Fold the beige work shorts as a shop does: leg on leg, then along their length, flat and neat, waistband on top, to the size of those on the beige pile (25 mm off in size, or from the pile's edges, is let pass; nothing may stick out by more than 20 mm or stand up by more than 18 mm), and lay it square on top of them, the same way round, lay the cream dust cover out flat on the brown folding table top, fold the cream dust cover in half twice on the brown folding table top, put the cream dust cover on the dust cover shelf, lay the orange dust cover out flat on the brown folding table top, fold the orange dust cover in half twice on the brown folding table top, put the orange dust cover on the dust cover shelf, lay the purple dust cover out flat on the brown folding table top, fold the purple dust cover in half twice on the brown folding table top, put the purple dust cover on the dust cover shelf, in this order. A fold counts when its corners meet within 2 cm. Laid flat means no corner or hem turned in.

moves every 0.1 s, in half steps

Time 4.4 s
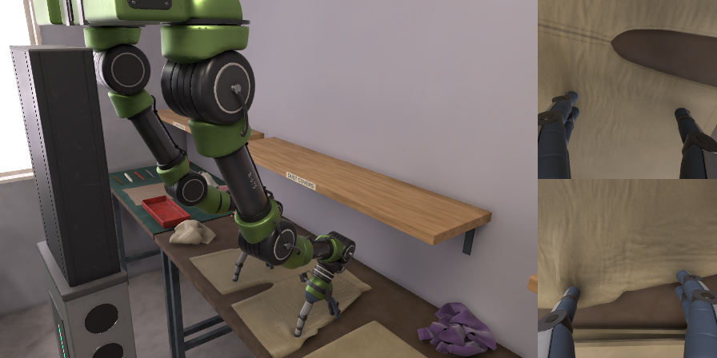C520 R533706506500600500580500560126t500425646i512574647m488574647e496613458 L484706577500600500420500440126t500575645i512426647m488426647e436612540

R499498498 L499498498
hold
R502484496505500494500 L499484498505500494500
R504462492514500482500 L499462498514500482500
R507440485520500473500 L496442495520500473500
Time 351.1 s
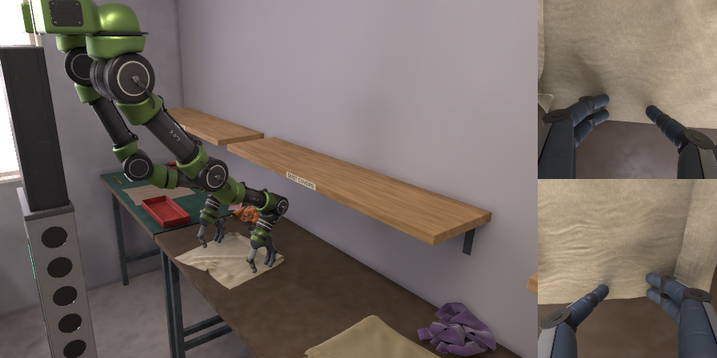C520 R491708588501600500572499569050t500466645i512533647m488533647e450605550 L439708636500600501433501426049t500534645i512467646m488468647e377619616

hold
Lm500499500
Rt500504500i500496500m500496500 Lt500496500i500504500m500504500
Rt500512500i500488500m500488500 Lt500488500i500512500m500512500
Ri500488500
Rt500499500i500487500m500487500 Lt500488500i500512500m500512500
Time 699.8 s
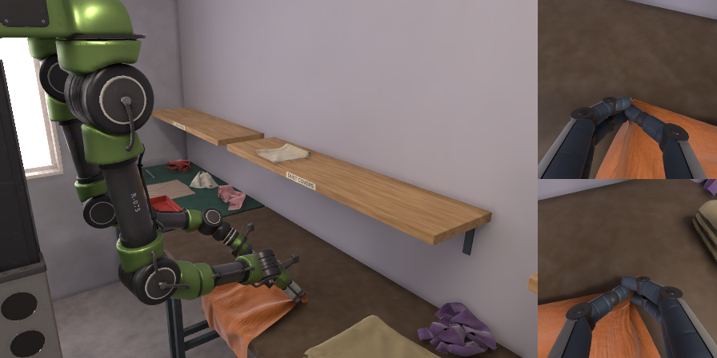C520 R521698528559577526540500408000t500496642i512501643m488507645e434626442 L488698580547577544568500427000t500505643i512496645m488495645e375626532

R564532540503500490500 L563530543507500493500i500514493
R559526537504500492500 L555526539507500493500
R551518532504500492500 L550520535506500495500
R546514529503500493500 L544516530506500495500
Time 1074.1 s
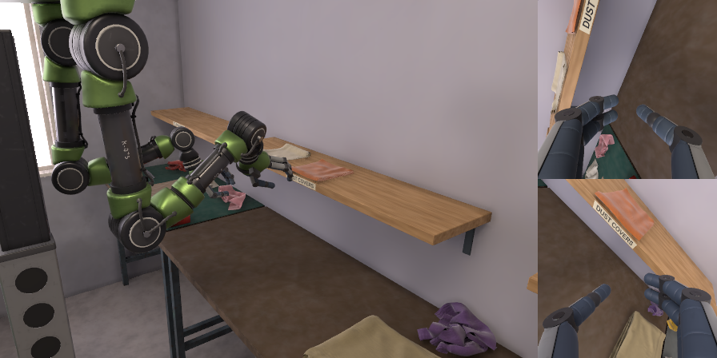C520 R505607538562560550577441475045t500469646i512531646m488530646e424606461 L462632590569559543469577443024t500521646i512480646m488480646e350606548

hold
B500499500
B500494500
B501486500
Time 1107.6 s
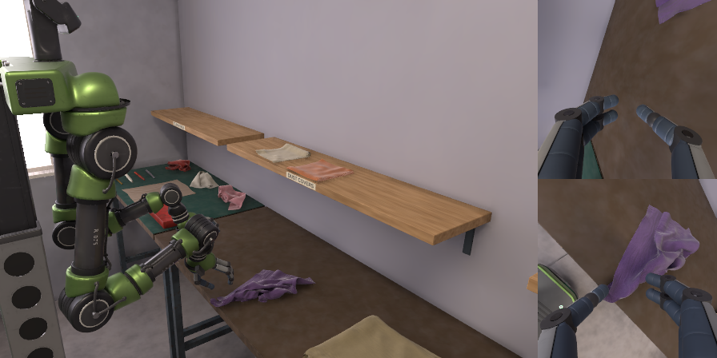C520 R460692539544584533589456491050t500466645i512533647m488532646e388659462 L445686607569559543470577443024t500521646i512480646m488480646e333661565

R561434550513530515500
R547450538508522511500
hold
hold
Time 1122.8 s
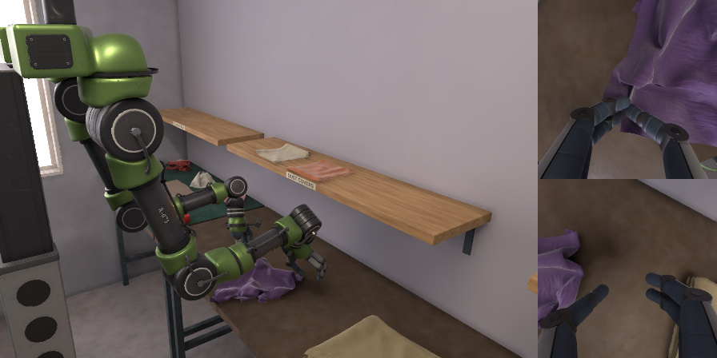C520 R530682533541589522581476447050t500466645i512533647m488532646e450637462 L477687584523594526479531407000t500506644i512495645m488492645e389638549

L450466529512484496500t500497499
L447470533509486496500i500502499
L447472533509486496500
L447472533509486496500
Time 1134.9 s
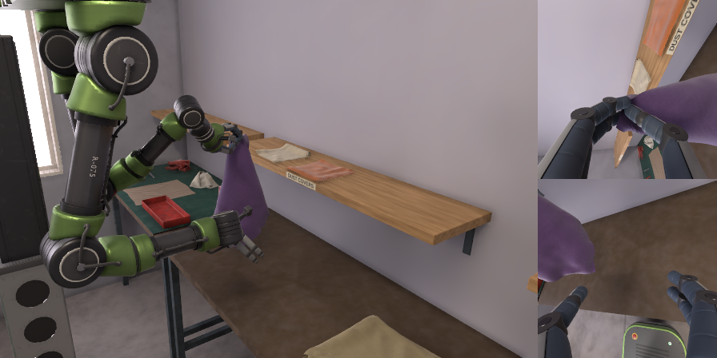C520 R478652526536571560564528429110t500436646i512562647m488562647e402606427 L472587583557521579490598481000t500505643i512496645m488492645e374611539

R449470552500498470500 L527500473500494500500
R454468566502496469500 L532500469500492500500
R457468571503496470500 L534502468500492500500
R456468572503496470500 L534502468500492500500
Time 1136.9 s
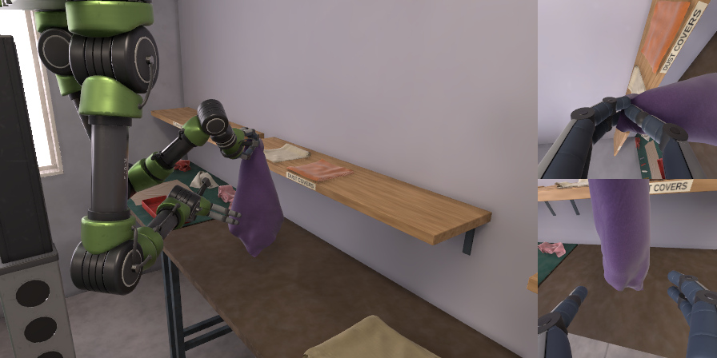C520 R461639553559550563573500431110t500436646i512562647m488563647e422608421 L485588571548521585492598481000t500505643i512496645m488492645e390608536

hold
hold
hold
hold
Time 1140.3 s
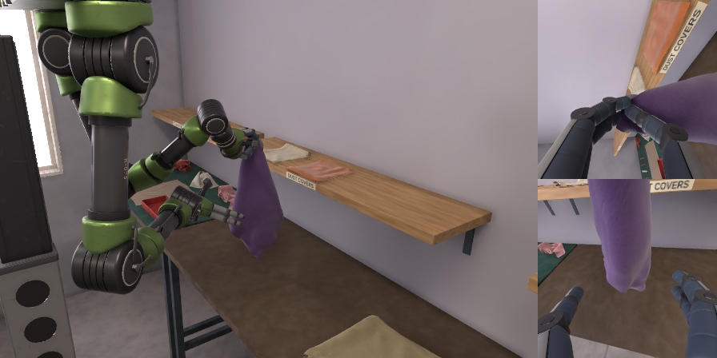C520 R462641554559550563573500431126t500428646i512571647m488571647e422608423 L485588571548521585492598481000t500505643i512496645m488492645e390608536

R538534542
R541536542i500501500
R541536542
R542534541
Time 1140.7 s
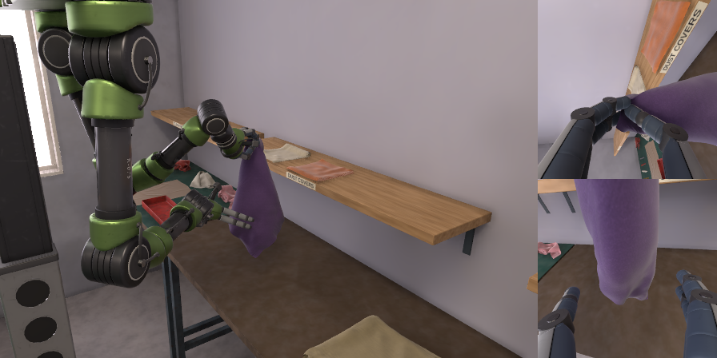C520 R469646561559550563573500431126t500425646i512574647m488574647e423610432 L486588571548521585492598480000t500505643i512496645m488492645e390608536

R539536541
R542534541
R538532539
R528524529
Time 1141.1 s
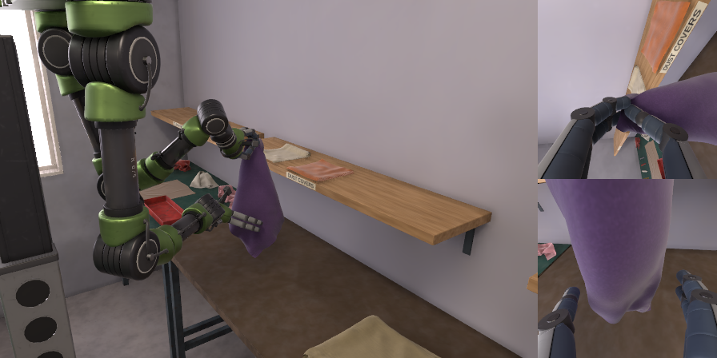C520 R476652567559550563573500432126t500425646i512574647m488574647e425611440 L485588571548521585492598481000t500505643i512496645m488492645e390608536

R515514517
hold
hold
hold
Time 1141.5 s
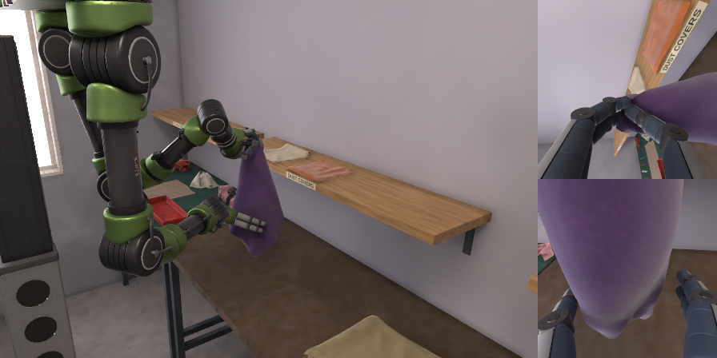C520 R478654570559550563573500432126t500425646i512574647m488574647e426611443 L485588571548521585492598481000t500505643i512496645m488492645e390608536

hold
Rt500502500i500498500m500498500
Rt500505500i500495500m500495500
hold
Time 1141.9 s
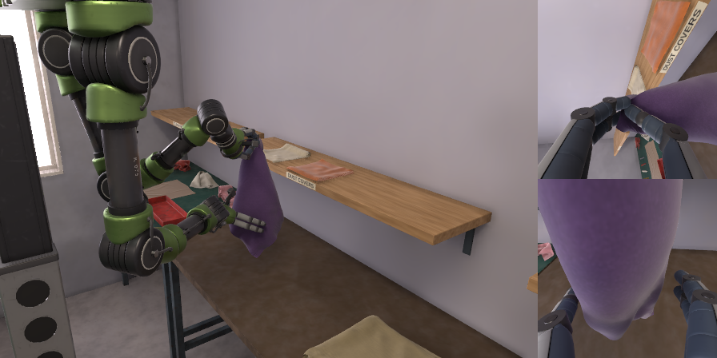C520 R478654570559550563573500431125t500428646i512570647m488570647e426611443 L485588571548521585492598481000t500505643i512496645m488492645e390608536

Rt500504499i500496499m500496499
Rt500504500i500497500m500496500
Rt500504500i500496500m500495500
Rt500505500i500496500m500495500
Ri500496500m500495500
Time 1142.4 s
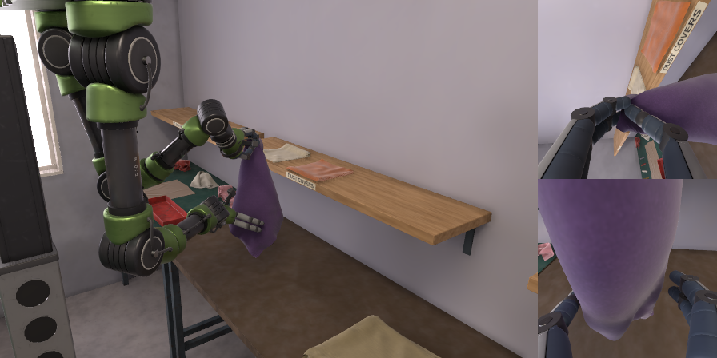C520 R478654570559550563573500431112t500435646i512564647m488563647e426611443 L485588571548521585492598481000t500505643i512496645m488492645e390608536

Rt500504500i500496500m500495500
Rt500504500i500496500m500495500
Rt500504500i500496500m500495500
Rt500504500i500496500m500495500
Rt500504500i500496500m500495500
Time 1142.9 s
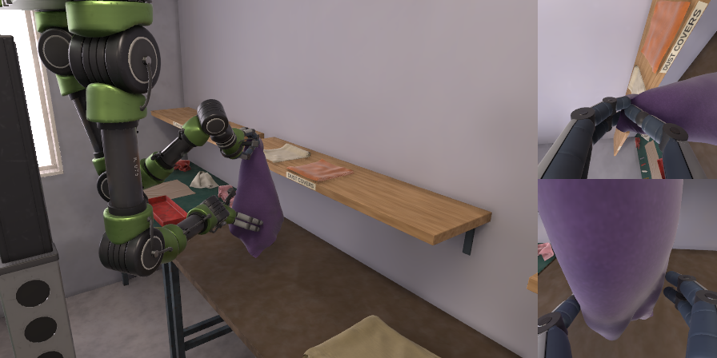C520 R478654570559550563573500431100t500440646i512559647m488557647e426611443 L485588571548521585492598481000t500505643i512496645m488492645e390608536

Rt500504500i500496500m500495500
Rt500504500i500496500m500495500
Rt500504500i500496500m500495500
Rt500504500i500496500m500495500
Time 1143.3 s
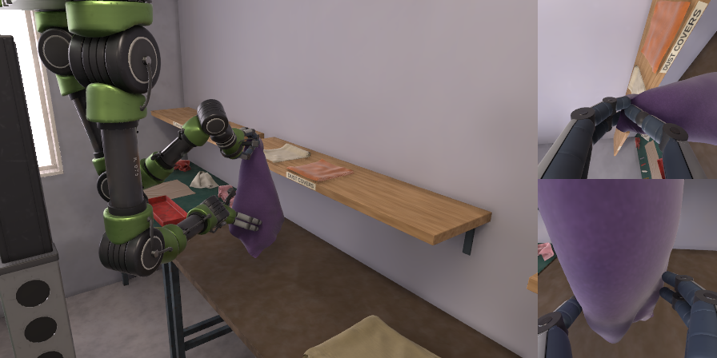C520 R478654570559550563573500431091t500445646i512554647m488551647e426611443 L485588571548521585492598481000t500505643i512496645m488492645e390608536

Rt500504500i500496500m500495500
Rt500504500i500496500m500495500
Rt500504500i500496500m500495500
Rt500504500i500496500m500495500
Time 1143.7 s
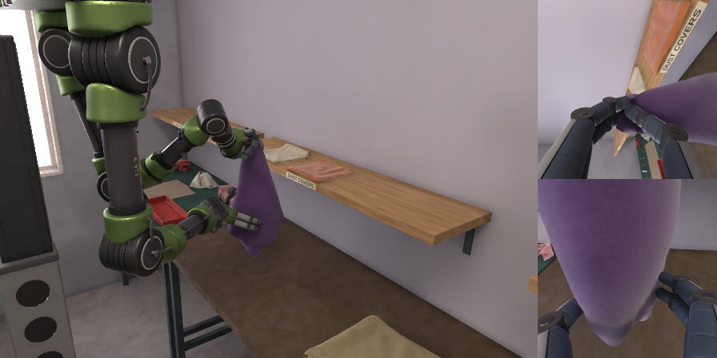C520 R478654570559550563573500431081t500450646i512550647m488545647e426611443 L485588571548521585492598481000t500505643i512496645m488492645e390608536

Rt500504500i500496500m500495500
Rt500504500i500495500m500495500
Rt500505500i500495500m500495500
Rt500505500i500495500m500495500
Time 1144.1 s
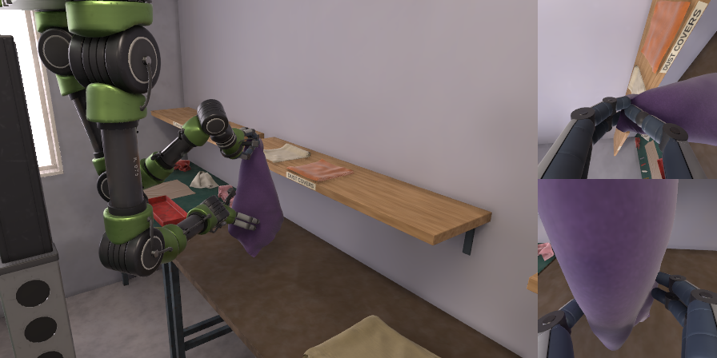C520 R478654570559550563573500431071t500455646i512544647m488539647e426611443 L485588571548521585492598481000t500505643i512496645m488492645e390608536

Rt500505500i500495500m500495500
Rt500505500i500495500m500495500
Rt500505500i500495500m500495500
Rt500505500i500495500m500495500
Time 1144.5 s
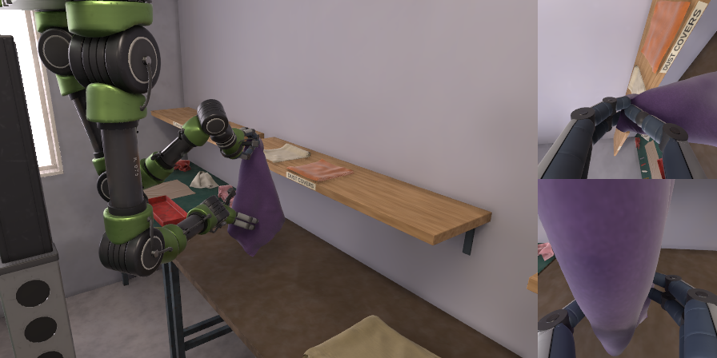C520 R478654570559550563573500431059t500461646i512539647m488534647e426611443 L485588571548521585492598481000t500505643i512496645m488492645e390608536

Rt500505500i500495500m500495500
Rt500505500i500495500m500495500
Rt500505500i500495500m500495500
Rt500505500i500495500m500495500
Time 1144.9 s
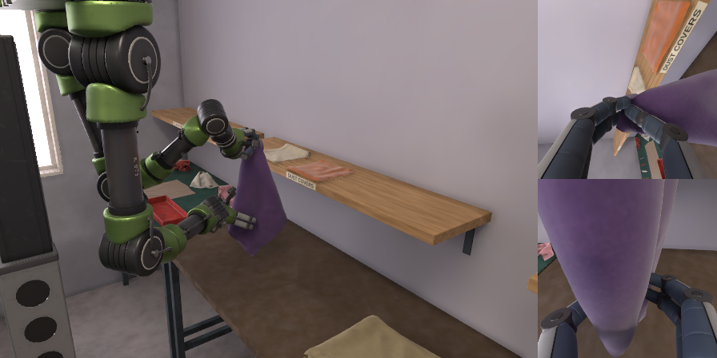C520 R478654570559550563573500431048t500466646i512533647m488528647e426611443 L485588571548521585492598481000t500505643i512496645m488492645e390608536

Rt500506500i500495500m500495500
Rt500506500i500494500m500495500
Rt500506500i500494500m500495500
Rt500506500i500494500m500495500
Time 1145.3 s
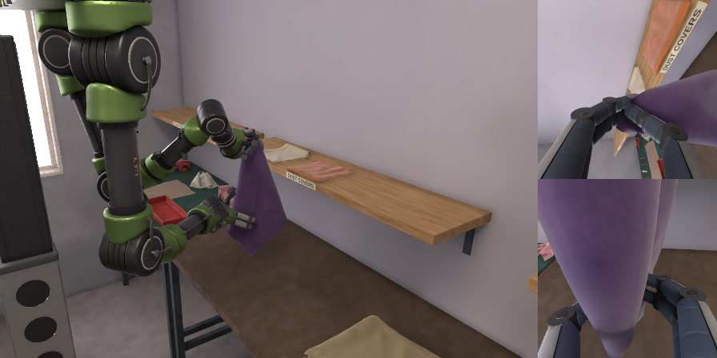C520 R478654570559550563573500431035t500473646i512527647m488522647e426611443 L485588571548521585492598481000t500505643i512496645m488492645e390608536

Rt500506500i500494500m500495500
Rt500506500i500494500m500495500
Rt500506500i500494500m500495500
Rt500506500i500494500m500495500
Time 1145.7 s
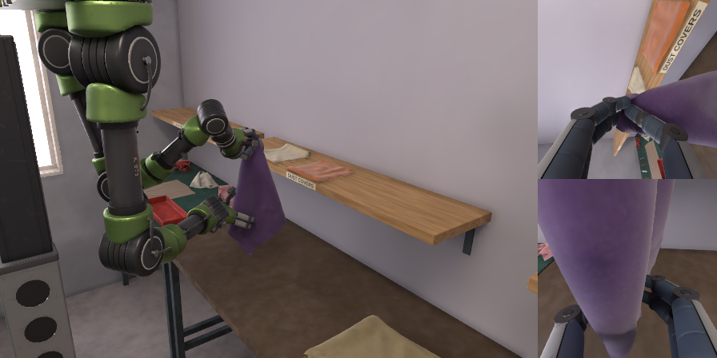C520 R478654570559550563573500431021t500481646i512520647m488517647e426611443 L485588571548521585492598481000t500505643i512496645m488492645e390608536

Rt500506500i500494500m500495500
Rt500506500i500494500m500495500
Rt500506500i500494500m500495500
Rt500506500i500494500m500495500
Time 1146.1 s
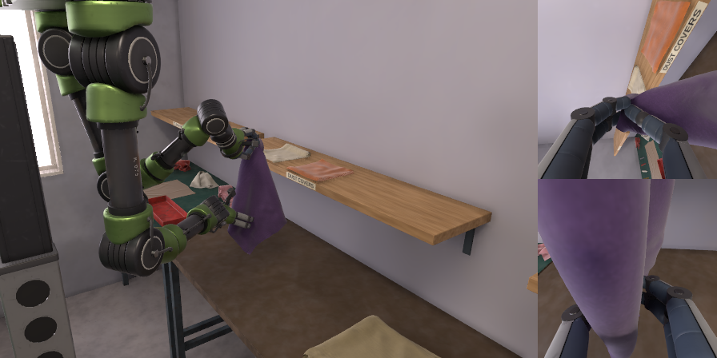C520 R478654570559550563573500431008t500488646i512513647m488511647e426611443 L485588571548521585492598481000t500505643i512496645m488492645e390608536

Rt500506500i500494500m500495500
Rt500506500i500494500m500495500
Rt500506500i500494500m500495500
Rt500506500i500494500m500494500
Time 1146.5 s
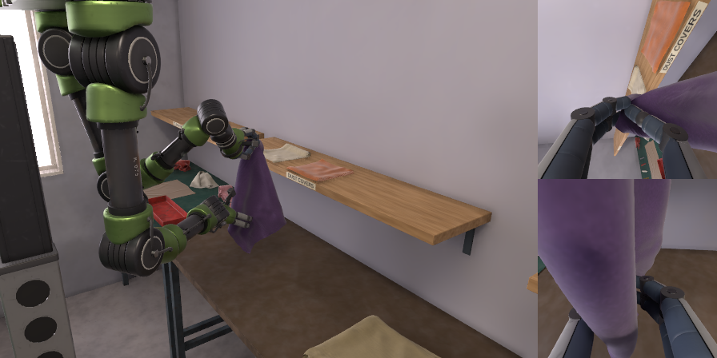C520 R478654570559550563573500431000t500494646i512507648m488507647e426611443 L485588571548521585492598481000t500505643i512496645m488492645e390608536

Rt500505499i500493499m500493499
Rt500509496i500493497m500493497
Rt500515492i500488494m500488494
Rt500520489i500484492m500484492
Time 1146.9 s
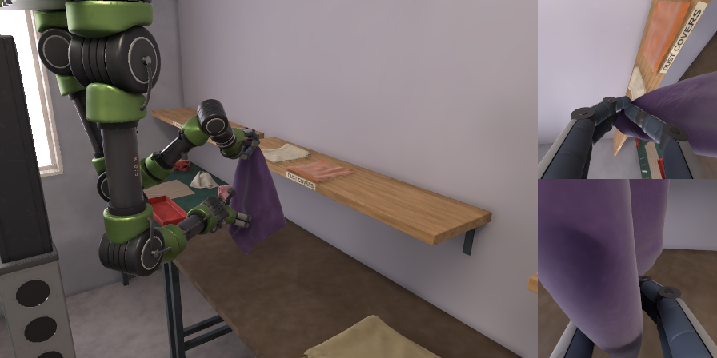C520 R478654570559550563573500431000t500495647i512505648m488506648e426611443 L485588571548521585492598481000t500505643i512496645m488492645e390608536

hold
Ri500485493
hold
hold
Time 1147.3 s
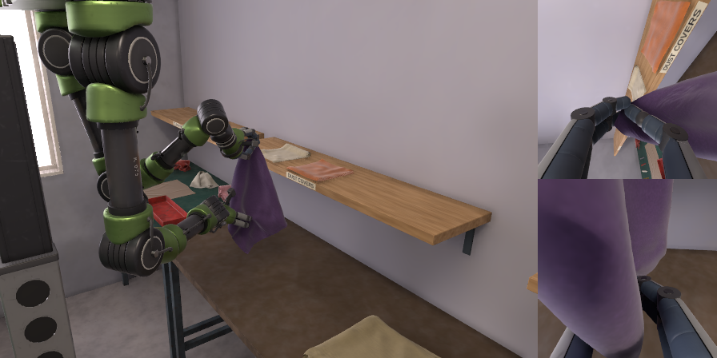C520 R478654570559550563573500431000t500496646i512505647m488505648e426611443 L485588571548521585492598481000t500505643i512496645m488492645e390608536

hold
hold
hold
hold
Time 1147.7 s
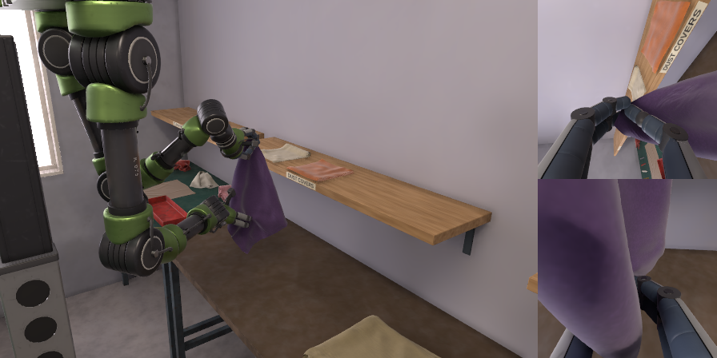C520 R478654570559550563573500431000t500496646i512505647m488505648e426611443 L485588571548521585492598481000t500505643i512496645m488492645e390608536

hold
hold
hold
hold
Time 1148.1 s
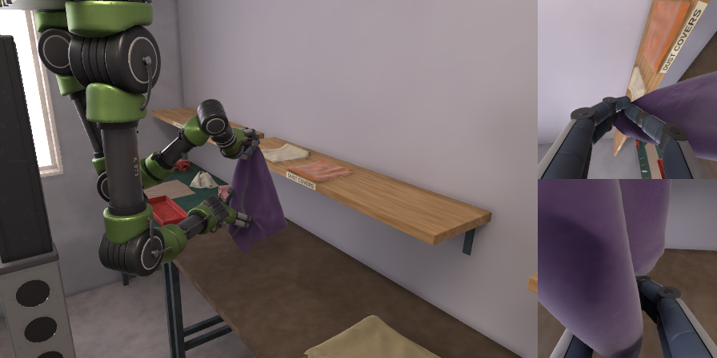C520 R478654570559550563573500431000t500496646i512505647m488505648e426611443 L485588571548521585492598481000t500505643i512496645m488492645e390608536

hold
R507490490490492493500 L490504510489498495500
R516482481481486487500 L481508521480498492500
R523476474473480483500 L473512532471498491500
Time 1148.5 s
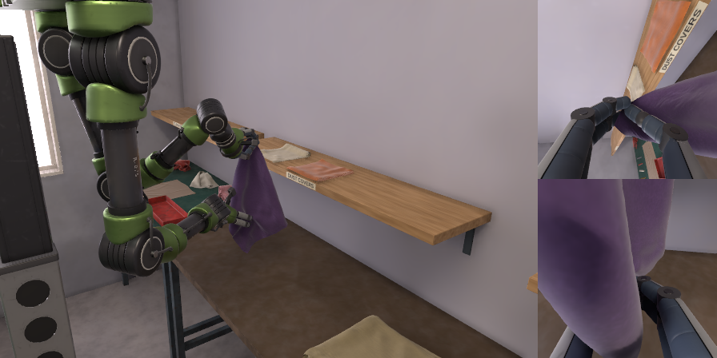C520 R479653569559551563575495434000t500496646i512505647m488505648e426611443 L485588572548524585494597476000t500505643i512496645m488492645e389609536

R525474470469478481500 L470514537467500492500
R527474468468476479500 L470514537466500490500
R528474470468476479500 L470516537466500490500
R529472469468478479500 L470514537466500490500
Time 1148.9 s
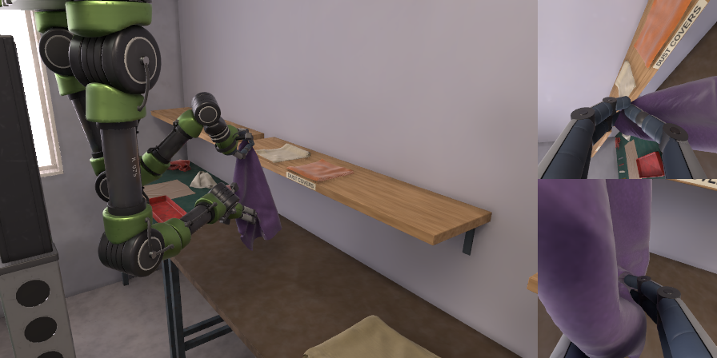C520 R483649564556555561581477446000t500496646i512504647m488505648e426611443 L480591578549536579498591459000t500505643i512496645m488492645e386609539

R529472469466478480500 L470514537466500490500
R527472468465478479500 L470514537466500490500
R527472468465478479500 L470514537464500491500
R527472468465478479500 L470514537464500491500
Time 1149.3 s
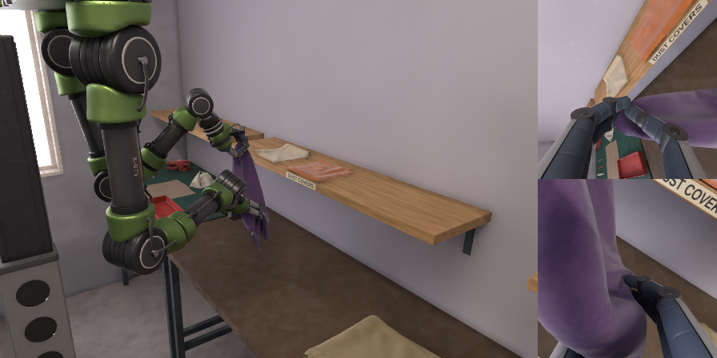C520 R487645559556560558583459462000t500496646i512504647m488505648e427611446 L476594584551548571503582443000t500505643i512496645m488492645e383610542

R528470470468478479500 L470516537465498489500
R527464473468480476500 L473526532467494485500
R524454475470480472500 L479536525466488480500
R524446478470482470500t500518491 L482544520465484476500
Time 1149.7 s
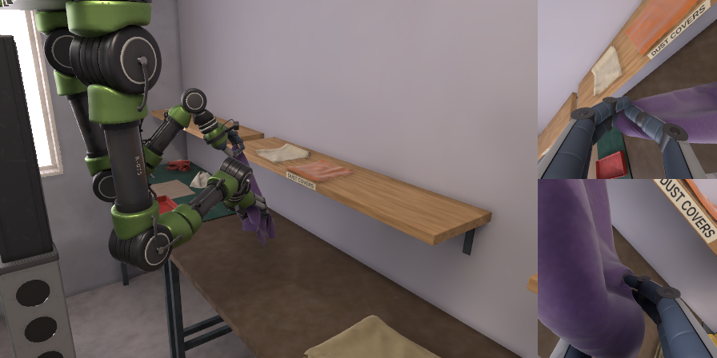C520 R492640555557562554580444481000t500496646i512504647m488505648e429611449 L472598589554557562510569429000t500505643i512496645m488492645e379610544

R524444478470484470500 L484546519466482473500
R525442480470484470500 L484550519466482473500
R525442480472484468500 L487550519466482473500
R525442480472484468500 L487550519466482473500
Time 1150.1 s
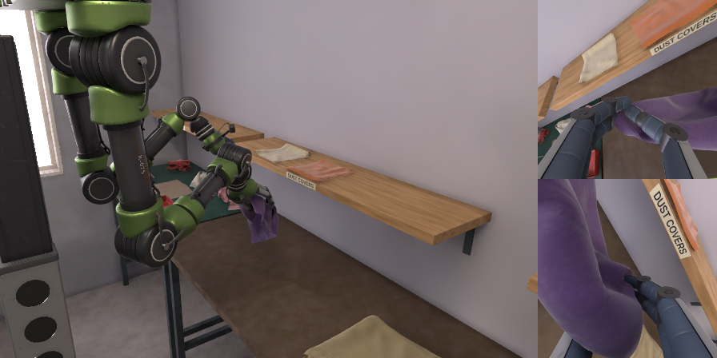C520 R496631551562560550571429498000t500496646i512504647m488505648e431611453 L470606592556561556526552419000t500505643i512496645m488492645e371611541

R525442480472484468500 L487548519466482473500
R525442480472484468500 L486550518466482473500
R522444479473484470500 L487546519468482473500
R514460485479488478500 L489534513476486480500
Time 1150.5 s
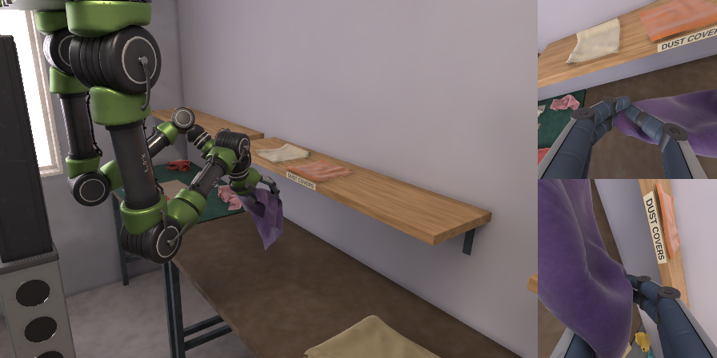C520 R500622548567557547557419515000t500496646i512504647m488505648e433611456 L469614595560563550540532414000t500505643i512496645m488492645e365611538

R507474490
hold
hold
hold
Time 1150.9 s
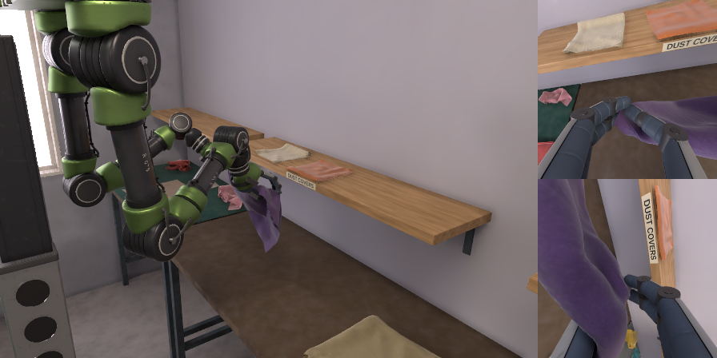C520 R501619547569555546552417521000t500496646i512504647m488505648e433611457 L468616596561563549544524414000t500505643i512496645m488492645e363611536

hold
hold
L497498500
hold
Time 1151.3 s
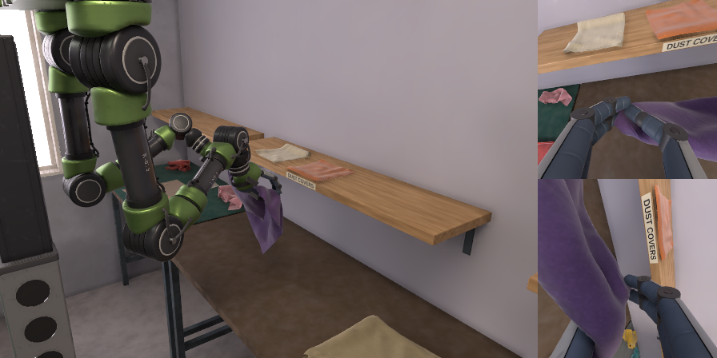C520 R501619547569555546552417521000t500496646i512504647m488505648e433611457 L468617596561563549544524414000t500505643i512496645m488492645e363611536

R500500497
hold
hold
hold
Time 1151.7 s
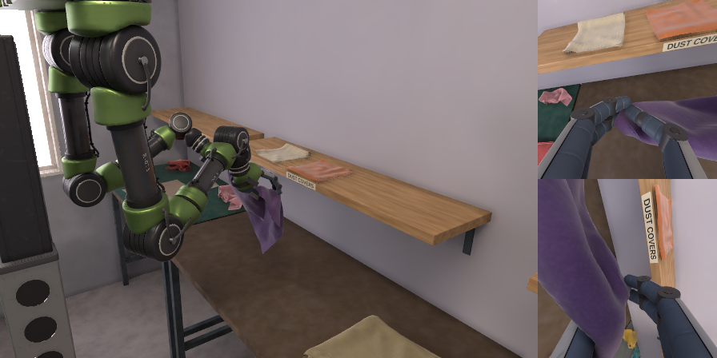C520 R502619547569555546552417521000t500496646i512504647m488505648e433611457 L468616597561563549544524414000t500505643i512496645m488492645e363611536

hold
hold
hold
hold
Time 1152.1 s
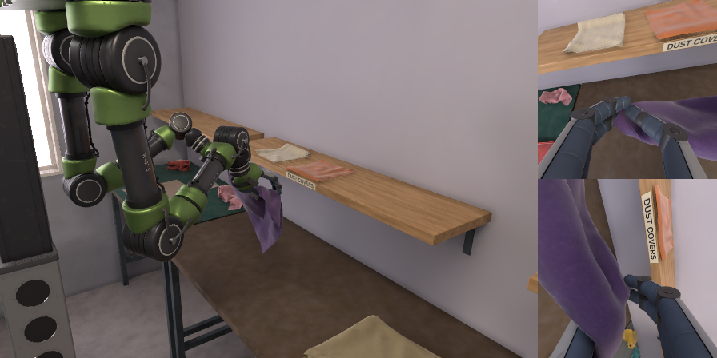C520 R502620547569555546552417521000t500496646i512504647m488505648e433611457 L468616597561563549544524414000t500505643i512496645m488492645e363611536

hold
hold
hold
hold
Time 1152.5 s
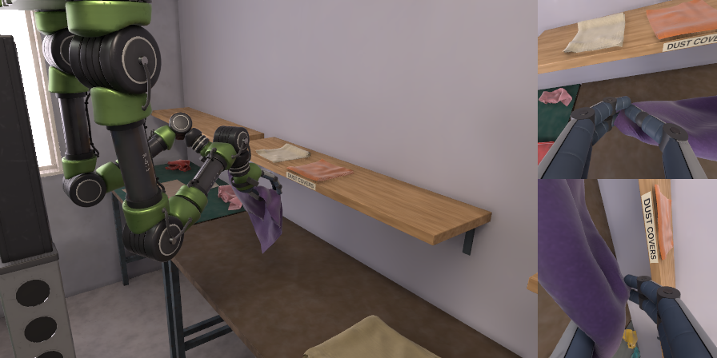C520 R502620547569555546552417521000t500496646i512504647m488505648e433611457 L468616597561563549544524414000t500505643i512496645m488492645e363611536

hold
hold
R507510513 L508514511499502498500
R514522527 L517528527
R522534541 L525542541499502496500
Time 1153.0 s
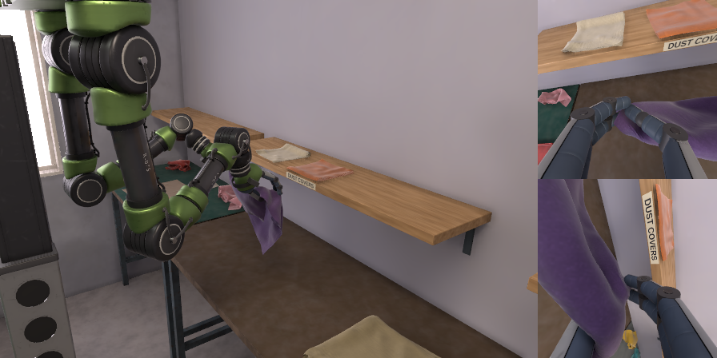C520 R502621549569555546552417521000t500496646i512504647m488505648e434610458 L469618598561563548544524413000t500505643i512496645m488492645e364611537

R526538546 L527546547499500496500
R527538547 L528546549499500496500
R526538546 L527544547499500496500
R524536544 L527544547499500496500
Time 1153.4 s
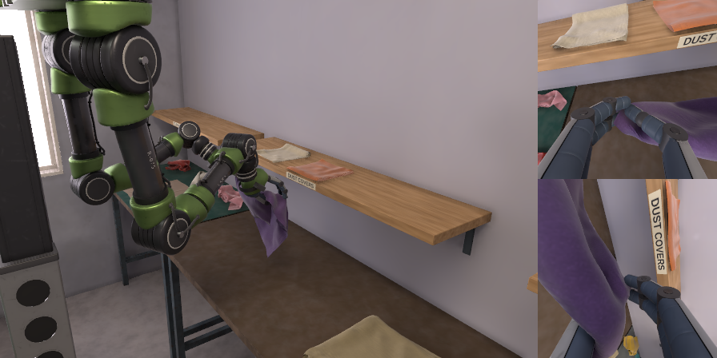C520 R507627556569556546552417521000t500496646i512504647m488505648e437609463 L474626606563561548544522413000t500505643i512496645m488492645e368611540

R522538541 L524548544499500496500
R513546528 L514554529499500498500
R501558512500500503500 L502562513498500501500
R492566499499500506500 L492566499498500504500
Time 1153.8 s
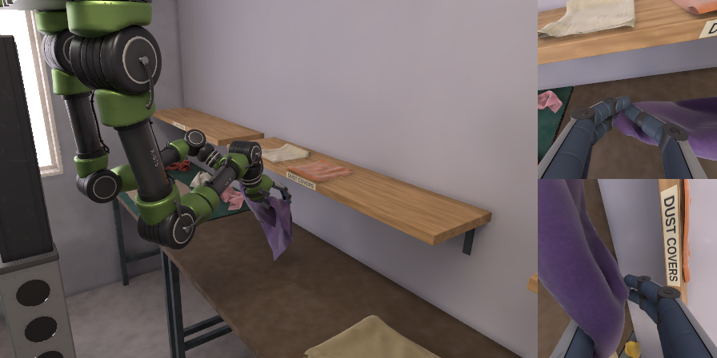C520 R510634562569556546552417521000t500496646i512504647m488505648e439609467 L477634612564561547544521413000t500505643i512496645m488492645e371611543

R485568489499500506500 L485566489496498505500
R474560477497500507500 L474560477496498508500
R461554467497500507500 L461554467496498508500
R451548459496498508500 L451550459495498511500
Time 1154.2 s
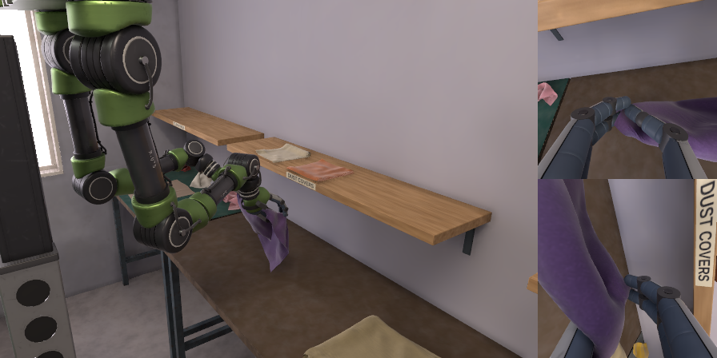C520 R506645559567559545555420522000t500496646i512504647m488505648e437609463 L474644609561564546544521413000t500505643i512496645m488492645e368611540

R446546456496498508500 L447546457495498511500
R444546457496500508500 L444546457494496512500
R444546457497500507500 L444546457494496512500
R446550460497500507500 L446548460494496512500
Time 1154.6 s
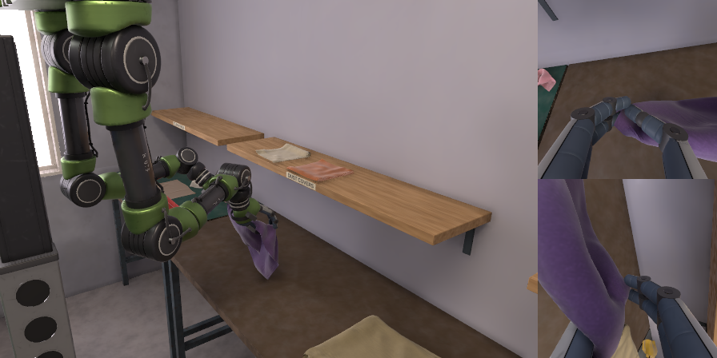C520 R498652553565562544558422524000t500496646i512504647m488505648e432611456 L465652603556569545544521413000t500505643i512496645m488492645e362611534

R450554462497500507500 L449552460495498511500
R453556462497500507500 L452556461495498511500
R453558462497500507500 L452558461494498512500
R453558462497500507500 L453558462494498512500
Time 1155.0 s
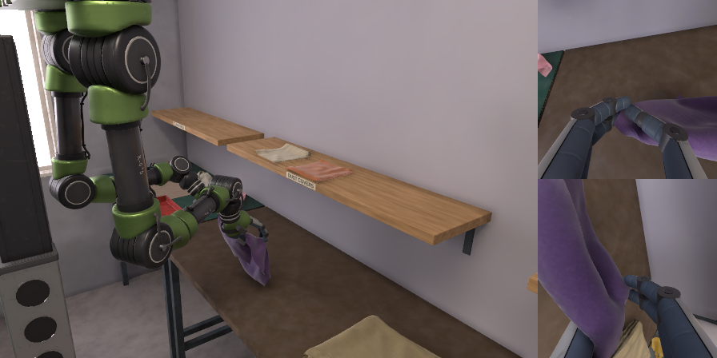C520 R490661547562565543561425525000t500496646i512504647m488505648e429611450 L457661597552574544544521413000t500505643i512496645m488492645e356610530

R450560462497500507500 L453558462494498512500
R450558462499500506500 L453558462495498511500
R450560462497500507500 L451558464494496512500
R451558464 L451558464494496512500
